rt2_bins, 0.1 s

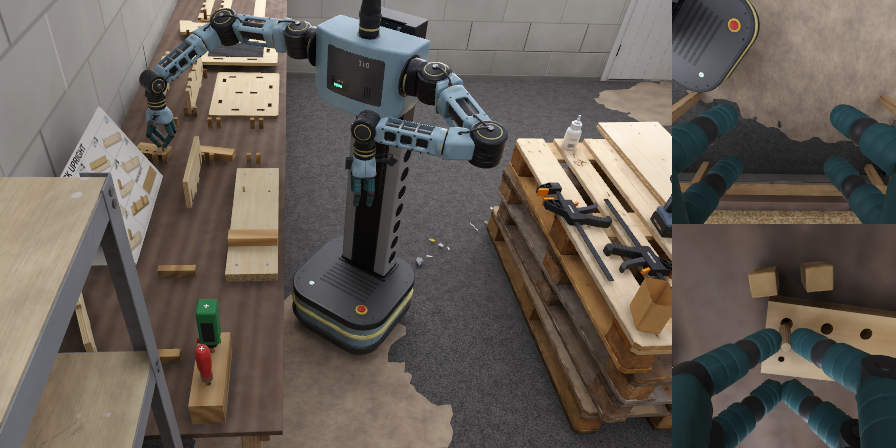R 379 -596 58, 0 0 -100, 55 -84 0, 4, tips 19 -9 131, 19 11 131, -19 5 130, -19 -8 131. L 330 180 160, -1 1 -100, 78 63 0, 54, tips 19 35 131, 19 -35 131, -19 -35 131, -19 35 131. Base. Camera 1425 795 1105, -65 -41 -65, -57 82 5

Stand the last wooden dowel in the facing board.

0 118 138 132 128 128 123 255 128 129 128 128 127 128 128 126 128 128 129 127 128 128 128 128 128 128 130 128 128 128 128 128 128 128 128 128 128 128 128 128 128 128
